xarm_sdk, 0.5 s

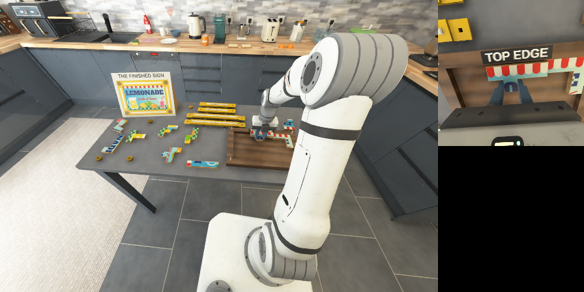R 540 32 43, 0 0 -100, 6 -100 0, 28. Base. Head 9 50. Camera -1 162 594, 63 10 -77, 15 -99 0
arm.set_servo_cartesian([540.3, 32.3, 43.4, -180.0, 0.2, 3.7])
arm.set_gripper_position(217)
base.move(0.0, 0.0, 0.0)
head.move(8.8, 50.4)

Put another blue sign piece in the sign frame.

arm.set_servo_cartesian([541.9, 31.0, 31.8, -180.0, 0.2, 3.7])
arm.set_gripper_position(0)
